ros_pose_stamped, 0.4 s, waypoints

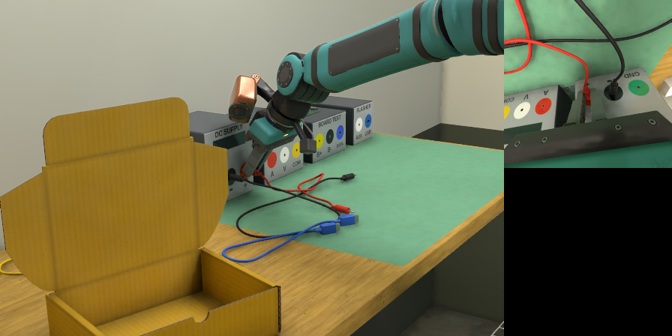R 712 -45 907, 54 10 -84, -19 98 0, 11. Base. Camera -362 971 1340, 70 -66 -28, -69 -72 -2
pose: {position: {x: 0.7116, y: -0.0446, z: 0.9070}, orientation: {x: -0.090, y: 0.954, z: 0.027, w: 0.285}}
gripper: {position: 0.0108}
base: {forward: 0.0000, left: 0.0000, turn_left: 0.000}

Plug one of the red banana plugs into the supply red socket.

pose: {position: {x: 0.7102, y: -0.0445, z: 0.9066}, orientation: {x: -0.094, y: 0.953, z: 0.027, w: 0.288}}
gripper: {position: 0.0278}
